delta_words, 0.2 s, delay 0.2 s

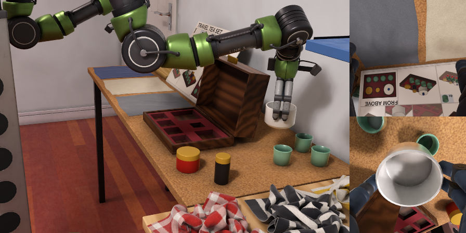R 292 342 992, 0 100 0, -25 0 -97, 72, tips 0 -43 146, 12 46 146, -12 45 147. L -141 310 1493, 26 97 2, -10 0 99, 126, tips 0 75 145, 12 -74 147, -12 -74 147. Base. Camera 1263, 1 35 94, 100 -3 0

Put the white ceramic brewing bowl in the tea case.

R left 82 up 2 near 24 tipaway 0 close 15t500517498i500484499m500485499 L right 0
